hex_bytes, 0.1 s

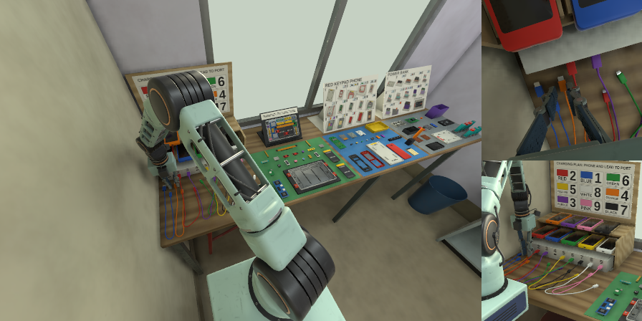R -318 674 473, -2 100 7, 95 0 32, 22. Base. Camera 708, 0 74 68, 100 0 0

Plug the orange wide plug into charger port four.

80280C803800800800D70800800800
